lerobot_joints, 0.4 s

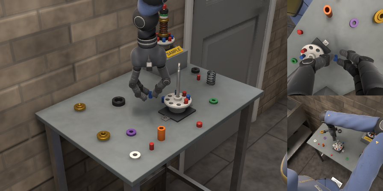R joints 117 6 -110 108 -71 21 151, 624 123 93, 1 -10 -99, 78 63 -5, 10, tips 0 -13 175, 15 22 178, -15 15 176. Torso joints 592. Camera -57 929 686, 58 -65 -50, -75 -66 -1
{"j1.pos": 117.2, "j2.pos": 5.6, "j3.pos": -110.1, "j4.pos": 107.9, "j5.pos": -71.2, "j6.pos": 21.2, "j7.pos": 150.7, "grip.pos": 6, "thumb_x.pos": 0.0, "thumb_y.pos": -13.4, "thumb_z.pos": 175.5, "index_x.pos": 15.2, "index_y.pos": 22.3, "index_z.pos": 177.9, "middle_x.pos": -15.2, "middle_y.pos": 15.1, "middle_z.pos": 175.8, "t1.pos": 591.6}

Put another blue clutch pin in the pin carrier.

{"j1.pos": 120.8, "j2.pos": 8.8, "j3.pos": -109.8, "j4.pos": 119.2, "j5.pos": -67.8, "j6.pos": 22.1, "j7.pos": 160.3, "grip.pos": 0, "thumb_x.pos": 0.0, "thumb_y.pos": -10.5, "thumb_z.pos": 174.3, "index_x.pos": 15.2, "index_y.pos": 22.6, "index_z.pos": 178.0, "middle_x.pos": -15.2, "middle_y.pos": 10.2, "middle_z.pos": 173.9, "t1.pos": 591.0}
